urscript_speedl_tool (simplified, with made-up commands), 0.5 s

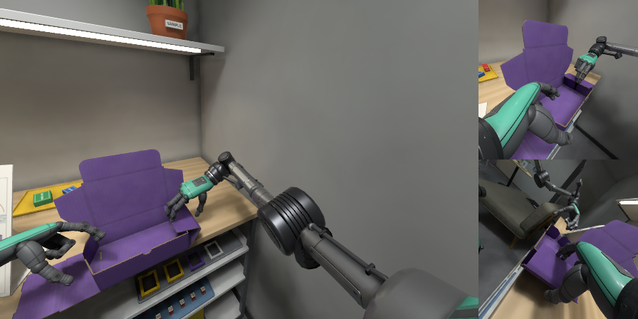R -149 418 456, -32 93 -15, -72 -35 -60, 76, tips 15 2 124, 24 92 125, 6 93 125, -9 41 66, -21 39 59. L -319 375 270, 70 70 12, 6 10 -99, 83, tips 15 3 124, 24 -96 126, 6 -96 125, -10 -40 67, -21 -39 59. Base. Head -26 17. Camera 491, 3 42 91, 100 -6 0

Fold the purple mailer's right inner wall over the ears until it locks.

right: speedl(in_tool([0.000, 0.000, 0.000, 0.00, 0.00, 0.00]), a=5)
right: rq_move(93)
right: set_thumb([0.000, 0.000, 0.000])
right: set_index([-0.002, -0.001, -0.001])
right: set_middle([0.000, -0.002, 0.000])
right: set_ring([0.000, 0.000, 0.000])
right: set_little([0.000, 0.000, 0.000])
left: speedl(in_tool([-0.029, -0.094, 0.004, -0.53, -1.26, 1.39]), a=5)
left: rq_move(34)
left: set_thumb([0.000, 0.000, 0.000])
left: set_index([0.000, 0.000, 0.000])
left: set_middle([0.000, 0.000, 0.000])
left: set_ring([0.000, 0.000, 0.000])
left: set_little([0.000, 0.000, 0.000])
set_base([0.000, 0.000, 0.000])
set_head([0.00, 0.00])
